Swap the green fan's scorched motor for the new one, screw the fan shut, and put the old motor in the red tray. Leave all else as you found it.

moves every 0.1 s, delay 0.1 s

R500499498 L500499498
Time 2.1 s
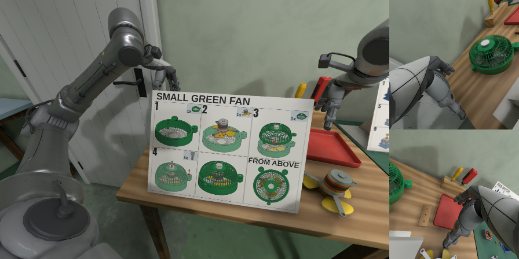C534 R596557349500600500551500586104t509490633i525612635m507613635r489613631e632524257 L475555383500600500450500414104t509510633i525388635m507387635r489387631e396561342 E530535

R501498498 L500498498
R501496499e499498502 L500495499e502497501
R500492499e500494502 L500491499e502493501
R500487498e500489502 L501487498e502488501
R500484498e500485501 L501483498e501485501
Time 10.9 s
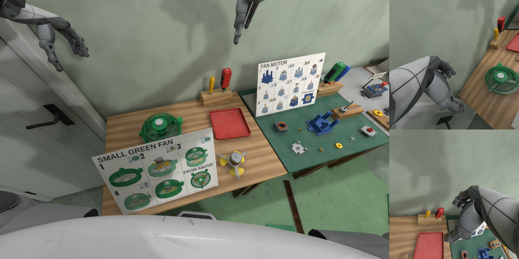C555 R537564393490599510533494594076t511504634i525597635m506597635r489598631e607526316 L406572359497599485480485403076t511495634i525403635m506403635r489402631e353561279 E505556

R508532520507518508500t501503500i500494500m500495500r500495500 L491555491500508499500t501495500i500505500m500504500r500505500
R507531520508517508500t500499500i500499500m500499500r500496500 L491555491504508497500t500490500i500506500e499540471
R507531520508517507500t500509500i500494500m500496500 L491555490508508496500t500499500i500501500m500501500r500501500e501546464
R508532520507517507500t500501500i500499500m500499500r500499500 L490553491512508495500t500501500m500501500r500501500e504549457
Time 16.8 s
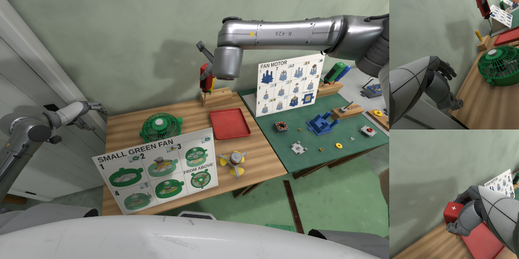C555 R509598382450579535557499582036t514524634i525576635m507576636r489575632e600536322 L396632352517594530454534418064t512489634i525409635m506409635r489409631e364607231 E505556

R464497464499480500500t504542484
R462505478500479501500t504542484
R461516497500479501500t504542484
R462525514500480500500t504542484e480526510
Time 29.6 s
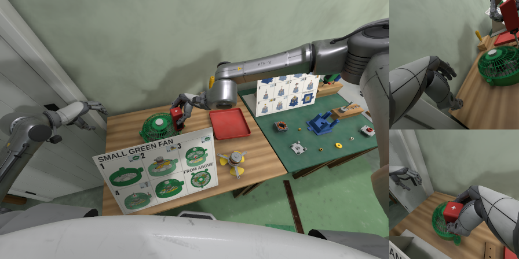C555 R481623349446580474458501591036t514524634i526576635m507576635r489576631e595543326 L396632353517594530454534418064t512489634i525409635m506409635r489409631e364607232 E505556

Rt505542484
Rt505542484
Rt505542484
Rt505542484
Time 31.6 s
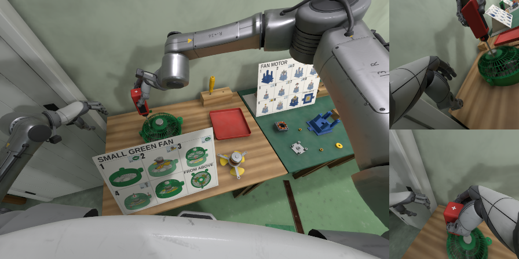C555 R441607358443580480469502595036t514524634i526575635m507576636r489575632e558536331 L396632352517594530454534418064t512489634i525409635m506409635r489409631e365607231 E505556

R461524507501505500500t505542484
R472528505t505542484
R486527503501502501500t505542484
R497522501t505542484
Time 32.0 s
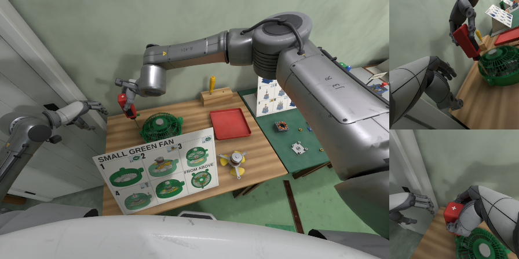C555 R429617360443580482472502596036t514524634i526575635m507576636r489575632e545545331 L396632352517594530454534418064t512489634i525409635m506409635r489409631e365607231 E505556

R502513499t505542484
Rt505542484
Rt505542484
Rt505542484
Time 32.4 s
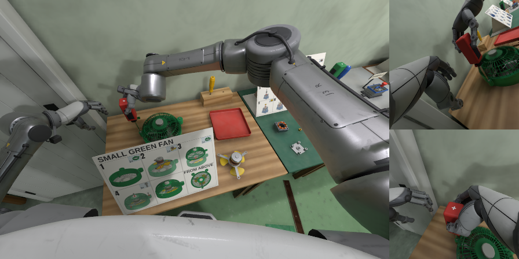C555 R428621361442580483473501596036t514524634i526575635m507576636r489575632e544548330 L396632352517594530454534418064t512489634i525409635m506409635r489409631e365607231 E505556

Rt505542484
R503500498t504542484
R503502498t504542484
R503503499t504542484
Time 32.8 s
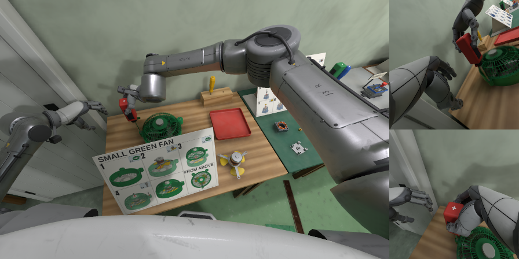C555 R428622361442580483473501596036t514524634i526575635m507576636r489575631e544549330 L396632352517594530454534418064t512489634i525409635m506409635r489409631e365607231 E505556

R502503499t504542484
R501504498t504542484
R501504498t504542484
R502505498t504542484
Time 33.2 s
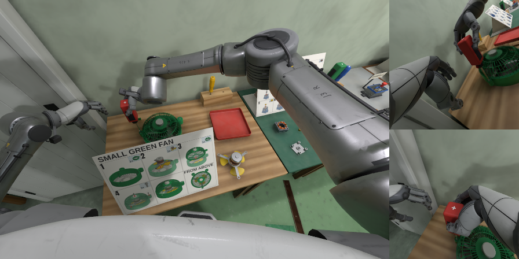C555 R428624361442580483473501596036t514524634i526575635m507576636r489575631e544550330 L396632352517594530454534418064t512489634i525409635m506409635r489409631e365607231 E505556

R502507498500501499500t504542484
Rt504542484
R501507499500500499500t504542484i497477493
Rt504542484
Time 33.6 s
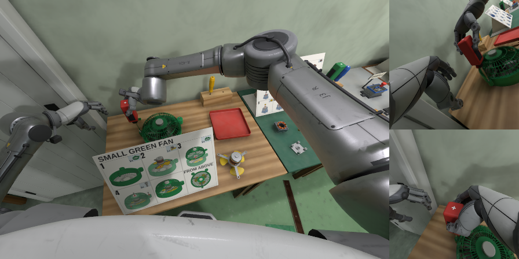C555 R428624361442580484474501596036t514524634i526575635m507576635r489575631e543551331 L396632353517594530454535418064t512489634i525409635m506409635r489409631e364607232 E505556

Rt504542484
Rt505542484r500494499
Rt505542484
Rt505542484
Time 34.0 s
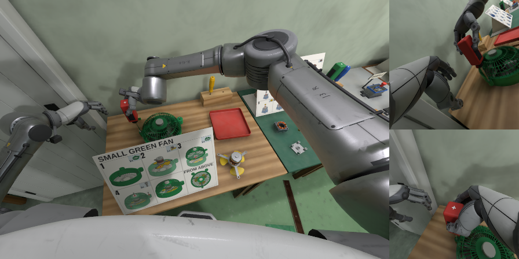C555 R428624361442580484473501596036t514524634i525576635m507576635r489575631e543551331 L396632353517594530454535418064t512489634i525409635m506409635r489409631e364607232 E505556

Rt505542484
Rt505542484
R501507499t505542484
Rt505542484
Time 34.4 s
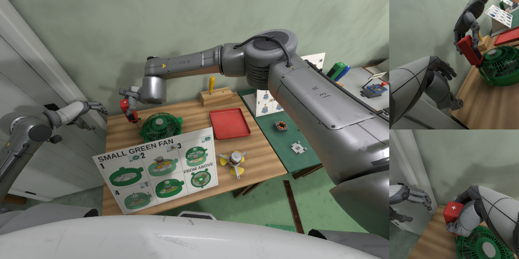C555 R428623362442580484473501596036t514524634i525576635m507576635r489575631e543550331 L396632353517594530454534418064t512489634i525409635m506409635r489409631e364607232 E505556

Rt505542484
R502507498t505542484
Rt505542484
Rt505542484
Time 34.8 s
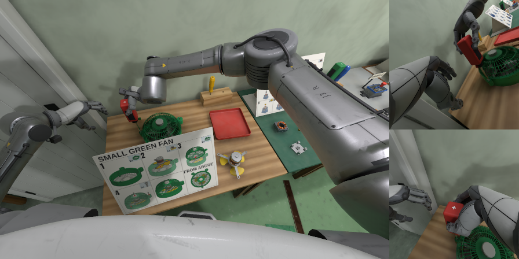C555 R428623362442580484473501596036t514524634i525576635m507576635r489576631e543550331 L396632353517594530454535418064t512489634i525409635m506409635r489409631e364607232 E505556

R501507498t505542484
Rt505542484
Rt505542484
R501507499t505542484
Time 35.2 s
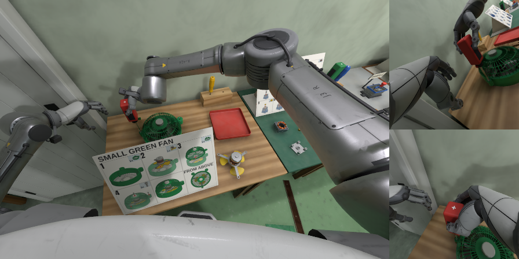C555 R428623361442580484473501596036t514524634i525576635m507576635r489576631e543550331 L396632353517594530454535418064t512489634i525409635m506409635r489409631e364607232 E505556

Rt505542484
Rt505542484
Rt505542484
Rt505542484
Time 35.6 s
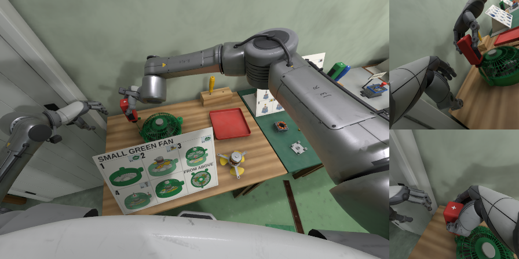C555 R428623362442580483473501596036t514524634i525576635m507576635r489575631e543550331 L396632353517594530454534418064t512489634i525409635m506409635r489409631e364607232 E505556

Rt505542484
Rt505542484 Lt500499500i500501500m500501500r500501500
R501504498t505542484 Lt500497500i500502500r500502500
R501500498t505542484 Lt501489500i500506500m500503500
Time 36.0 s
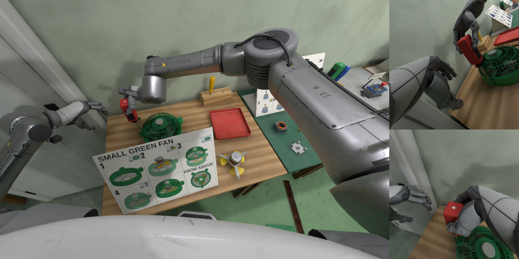C555 R428623361442580483473501596036t514524634i525576635m507576635r489576632e543550331 L396632353517594530454534418062t512488634i525410635m506410635r489410631e364607232 E505556

R501488498t505542483 Lt500499500i500501500m500501500
R503475497500501500500t505542483r500493498 L502499499
R515464492500505500500t505542484 L509498500500504502500i500498500
R531462486500510500500t505542484i498476492 L520498501499508503500
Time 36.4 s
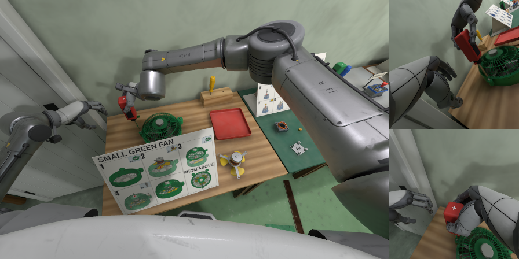C555 R431615360442580485476501597036t514524634i525576635m507576636r489575632e547544331 L397632352517594529452534419059t513487634i525411635m506411635r489411631e365607232 E505556

R543466480500514500500t505542484 L531498504497513504500
R549472478500516500500t505542484 L539499506496516505500
R552476478500518500500t505542484 L541500508497518506500e497494539
R552478479500518499500t505542484 L541500508497518506500
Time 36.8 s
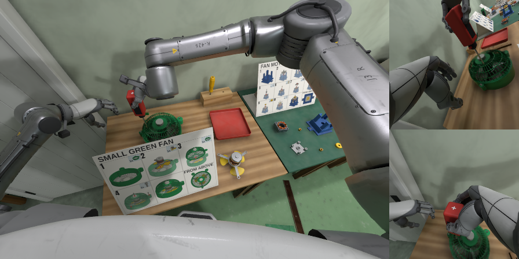C555 R448603353440580499498500600036t514524634i526576635m507576636r489575632e562536331 L411633355515596522434526430060t512487634i525411635m506411635r489411631e362604244 E505556

R551480483499519499500t505542484e525481496 L541499507496518505500
R552484491499520499500t505542484 L542499507496518505500
R550490505499520499500t505542484 L542499507496518506500
R548496519500519499500t505542484 L543499507496518506500
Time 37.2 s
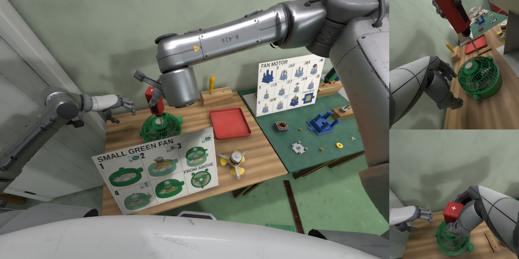C555 R469596351442580515526501597036t514524634i526576635m507576636r489575632e573529330 L427633358512598513416517448060t512487634i525411635m506411635r489411631e363601262 E505556

R545502531500519499500t505542484 L543500507496518505500
R542506537500519499500t505542484 L543500508496518505500
R540507541500518500500t505542484 L543500508497518506500
R539507541500518500500t505542484 L543500507497518505500
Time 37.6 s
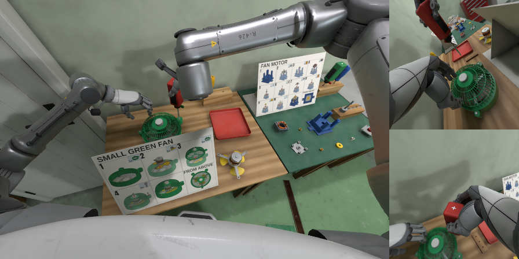C555 R486598365447580529549501587036t514524634i526576635m507576636r489575632e581531328 L444633361506600505405507471060t512487634i525411635m506411635r489411631e370600281 E505556

R539507541500518500500t505542484 L539505505497517505500
R539506540500518499500t505542484 L534512504497514504500
R539506540500518499500t505542484 L522519502498509503500
R537506540501518500500t505542484 L510521500
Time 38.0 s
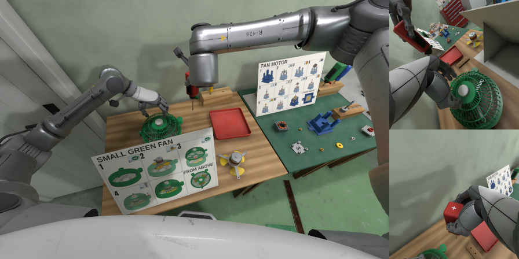C556 R502601383457580541570501572036t514524634i526576635m507576636r489576632e585533327 L457638363500600500400500490060t512487634i525411635m506411635r489411631e379601294 E505556

R537507540501518500500t505542484 L502515498
R537507540501518500500t505542484 L500507498
R538506540500518500500t505542484
R538506541500518500500t505542484
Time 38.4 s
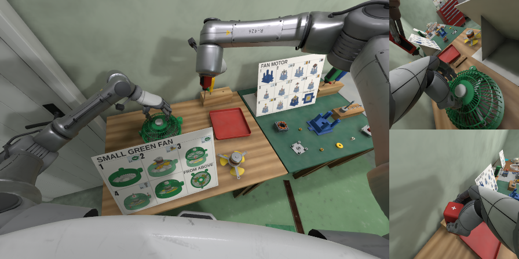C555 R517605401468580550585501552036t514524634i526576635m507576636r489576632e586538327 L457643363500600500400500490060t512487634i525411635m506411635r489411631e380603294 E505556

R538506541500518500500t505542484
R538506541501518499500t505542484
R537504541501518499500t505542484
R536503541501518500500t505542484i497476492
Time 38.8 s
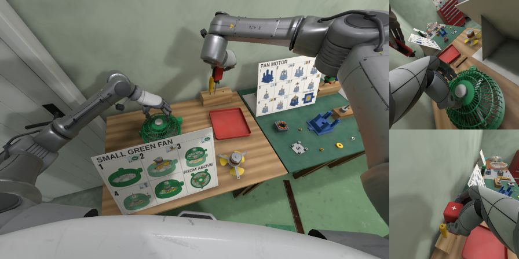C556 R533608419482581556596501529036t514524634i526576635m507576636r489576632e580542329 L457643363500600500400500490060t512487634i525411635m506411635r489411631e380603294 E505556

R533505539501517500500t505542484
R530510535501515500500t505542484
R520516522501510500500t505542484
R509520509t505542484
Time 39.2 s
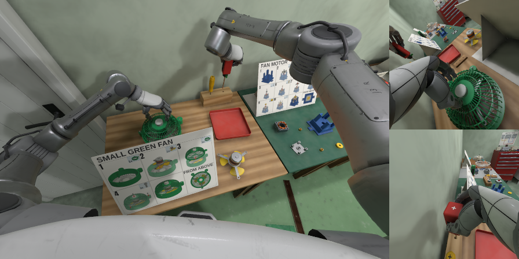C556 R545613433494581559600502509036t514524634i525576635m507576636r489575632e568549330 L457643363500600500400500490060t512487634i525411635m506411635r489411631e380603293 E505556

R502515500t505542484
R501505497t505542484
Rt505542484
Rt505542484
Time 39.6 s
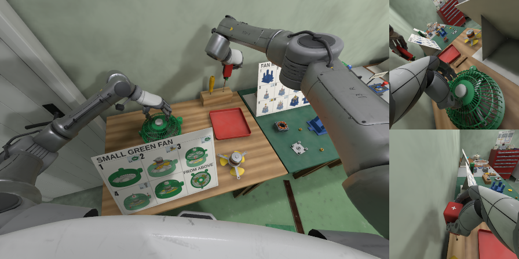C556 R546617434494580560600501508036t514524634i525576635m507576636r489575631e567552331 L457642363500600500400500490060t512487634i525411635m506411635r489411631e380603294 E505556

Rt505542484
Rt505542484
Rt505542484
Rt505542484
R500497498t505542484
Rt505542484
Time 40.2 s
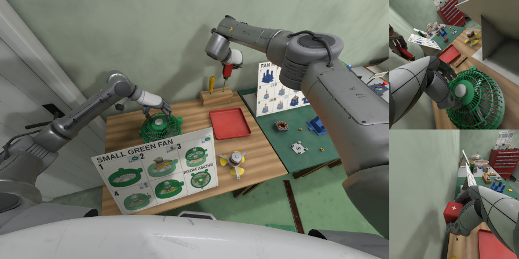C556 R545617434494580560600501508036t514524634i525576635m507576636r489575631e566552331 L457643363500600500400500490060t512487634i525411635m506411635r489411631e380603294 E505556

Rt505542484
Rt505542484
R502500497t505542484 L501502499t500497500i500503500m500503500r500503500
R502505496500500499500t505542484 L500509499500501500500t501495500i500505500m500505500r500505500
R502510496t505542484 L500515498t501495500i500505500m500505500r500505500
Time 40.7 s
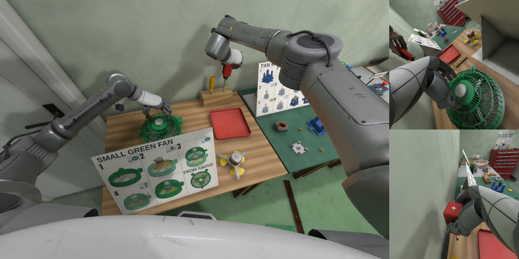C556 R546618434494580560600501508036t514524634i525576635m507576636r489575631e566552331 L457643363500600500400500491057t513486634i525413635m506413635r489413631e381603293 E505556

R501513497t505542484 L500515498t501496500i500505500m500505500r500505500e508508498
R502517497t505542484 L500511498t501496500i500505500m500505500r500505500
R502524497t505542484 L500505498i500505500m500505500r500505500
R502528497t505542484 Lt501497500i500505500m500505500r500505500
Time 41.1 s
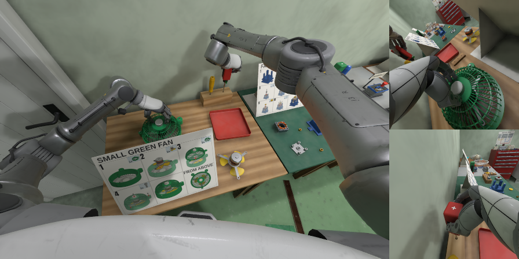C556 R546625434495580559600500508036t514524634i525576635m507576636r489575631e563558330 L457650363500600500400500491045t514480634i525420635m506419635r489419631e382606292 E505556

R501527497t505542484m500486495 Lt501496500i500505500m500505500r500505500
R501520497t505542484 Li500505500m500505500r500505500
R501509497t505542484 Lt501496500i500505500m500505500r500505500
Rt505542484 Lt501496500i500505500m500505500r500505500
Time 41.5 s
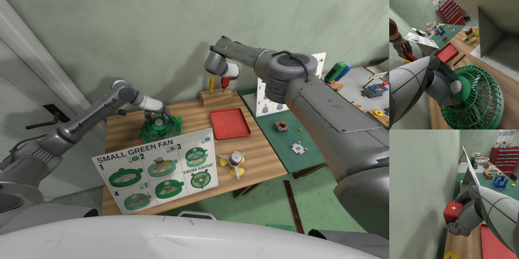C556 R546636434495580559600500508036t514524634i525576635m507576636r489575631e559563329 L457650363500600500400500491035t514477634i525425635m506426635r489426631e382606292 E505556

Rt505542484 Lt500501500i500501500m500502500r500505500
Rt505542484 Lt501488497i499507498m500503498r500504500
Rt505542484 L501499499t503471492i498515495m500507497
Rt505542484 L501498499t505458484i498522492m500511495
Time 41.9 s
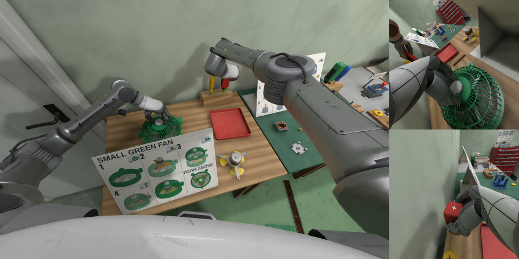C555 R546636434495580559600500508036t514524634i525576635m507576636r489575631e559563330 L457650363500600500400500491032t514475634i525427635m506428635r489431631e382606292 E505556

Rt505542484 L501497499t504460485i498523492
Rt505542484 L501495499t504460484i497525491m500514495r500502500
Rt505542484 L501493499t504461484
Rt505542484 L501490499t504461484i497526491
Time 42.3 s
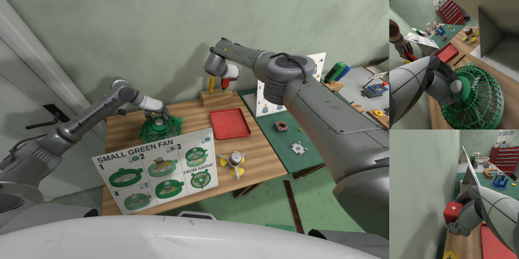C556 R546636434495580559600500508036t514524634i525576635m507576636r489575631e560563329 L457649363500600500400500491029t515473634i525427635m507428635r489433631e382606292 E505556

Rt505542484 L501488498t504461484
Rt505542484m499486495 L501487498t504461484
Rt505542484 Lt504461484
Rt505542484 L501496499t504461484
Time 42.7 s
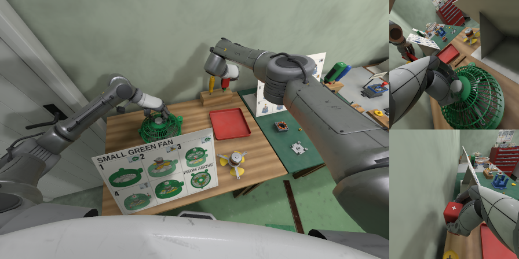C556 R546636434495580559600500508036t514524634i525576635m507576636r489575631e560563329 L457645363500600500400500491029t515472634i527427636m507428635r489434631e381604293 E505556

Rt505542484 Lt504461484
Rt505542484 Lt504461484
R501499497t503527492i498485496m500491497r500496499 L501493499t504461484
Rt500505500i500497500m500498500r500499500 L501481499t504461484i495526490
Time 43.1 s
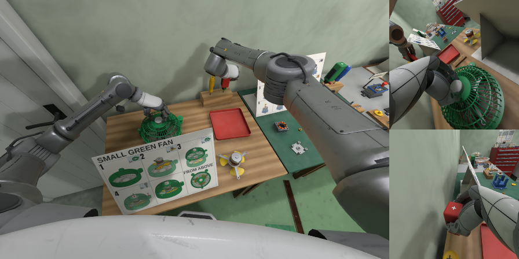C556 R546636434495580559600500508036t514524634i525576635m507576636r489575631e560563329 L457645363500600500400500491029t515472634i527427636m507428635r489434631e381604293 E505556

R501499496t500499500i500501500m500501500r500501500 L499467498t504461484
L494455496t504461484
R502499496t500501500i500501500m500501500r500501500 L484456492500499500500t504461484
R502499496t500500499i500501500m500501500r500501500 L467471486499497500500t504461484
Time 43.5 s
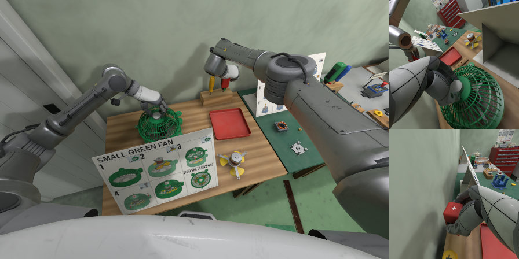C556 R546636433495580560600500508040t514521634i525577635m507577636r489577632e560563330 L455631362500600501400500491029t515472634i525427636m507428635r489434631e376597294 E505556

R502499491t500497499i500504500m500504500r500504500 L454487480499496500500t504461484
R502499481t499494499i500507500m500507500r500507500 L448496478499495500500t504461484
R501504471500499500500t499493500i500510500m500509500r500510500 L447499477500495500500t504461484
R495516465498497501500t499493500i499511500m500510499r500510500 L447500477500496500500t504461484e475487460
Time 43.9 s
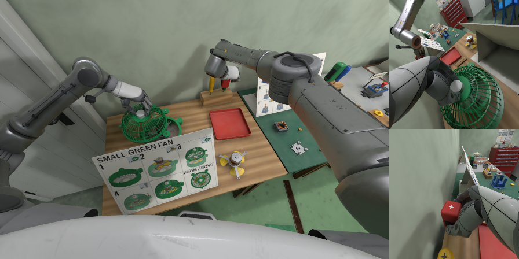C556 R546636429495580560600500508050t513517633i525583635m507583636r489582632e568562329 L437626355500600500401500485029t515472634i525427636m507428635r489434631e363590279 E505556

R488527466495495502500r500507500 L447500478500496500500t504461484
R482534472493493503500i500503500 L447500479499495501500t504461484
R482535480494493502500i500499500 L447500479499495501500t504461484
R487529491496495501500i500499500 L449500480499496501500t504461484
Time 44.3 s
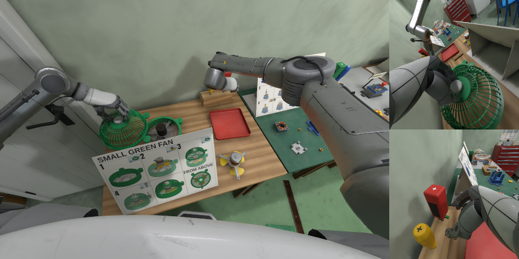C555 R540648417489583554599503516064t512511633i525592636m507591635r489591632e571567329 L415626347500600501402500479029t515472634i525427636m507428635r489434631e354584263 E505556

R494521499498497501500 L454500481499496500500t504461484
R498509505499499501500 L465499485t504461484
R501502507 L477499489500498501500t504461484
R501499508 L490499494t504461484
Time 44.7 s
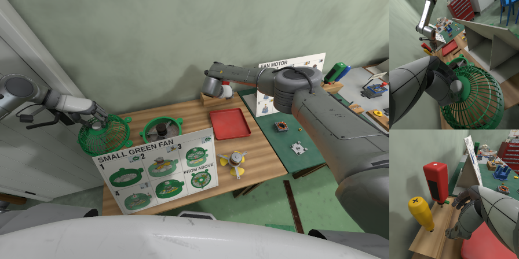C555 R538655417486585551598504519064t512511633i525591636m507591635r489591632e567571328 L398627340501600500403501474029t515472634i525427636m507428635r489434631e351579252 E505556

R501499508 Lt504461484
R501498508 Lt504461484
R500499506 Lt504462484
Lt504462484
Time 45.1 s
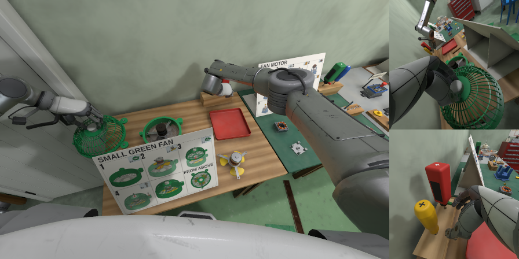C555 R537655421486585551598505519064t512511633i524590635m507591635r489591632e563572328 L396627340500600501404500474029t515472634i525427636m507428635r489434631e350578251 E505556

Lt504462484
R501498498 Lt504462484
L501498498t504462484
Lt504462484
Lt503462484
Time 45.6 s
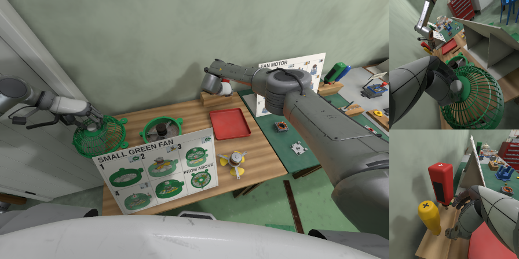C555 R537655422486585551598504519064t512511633i525591636m507591635r489591632e563572328 L396627340500600500404500474029t515472633i525427636m507428635r489434631e350578251 E505556

Lt503462484
Lt503462484
R502496491 Lt503462484
R502492482 Lt503462484
R503478480 Lt503462484
R504463482 Lt503462484
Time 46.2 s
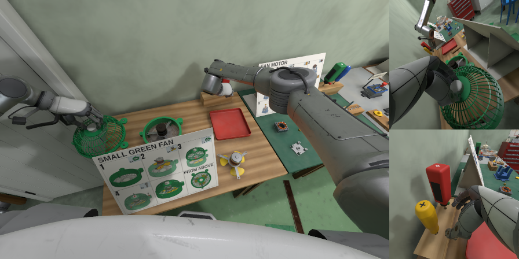C555 R537654417486585551598504519064t512511633i525591636m507591635r489591632e570568328 L396627340500600500404500474029t515472633i525427636m507428635r489434631e350578251 E505556

R504450485e525470503 Lt503462485
R504445486e524467501 Lt503462485
R503442486499499500500e522466500 Lt503462484
R501442485499498500500 Lt503462484
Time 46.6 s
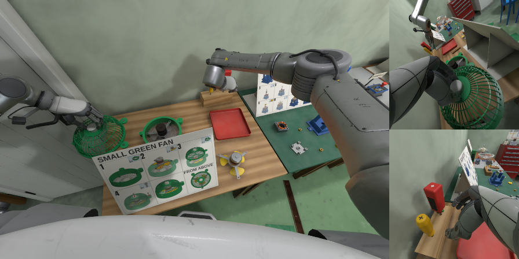C555 R538634412486584552598504519064t512511633i525591636m507591635r489591632e581554329 L396627340500600500404500474029t515472634i525427636m507428635r489434631e350578251 E505556

R494454483499493498500 Lt503462484
R485467481498487496500 Lt503462484
R477486481498483494500 Lt503462484
R474498482498482494500 Lt503462484
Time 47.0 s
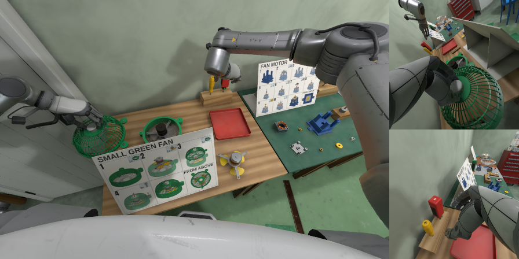C555 R534617405483586548595501531064t512511633i525591636m507591635r489591632e585543328 L396626340500600500404500474029t515472634i525427636m507428635r489434631e350578251 E505556

R473506484498481494500 Lt503462485
R474507484498481494500 Lt503462485
R474508484498481494500 Lt503462484m499513495
R474507483498482494500 Lt503462484
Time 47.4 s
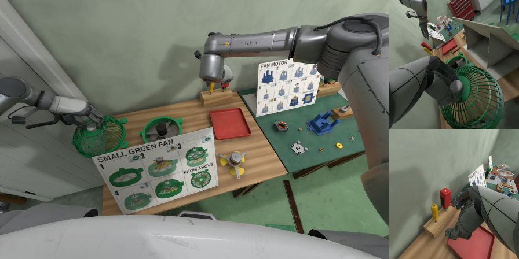C555 R523620398479589541583494555064t512511633i525591636m507591635r489591632e583542329 L396626340500600500404500474029t515472634i525427636m507428635r489434631e350578251 E505556

R474507483498482494500 Lt503462485
R473507484498481494500 Lt503462485
R473507484498481494500 Lt502462485
R474507484498481494500 Lt502462485
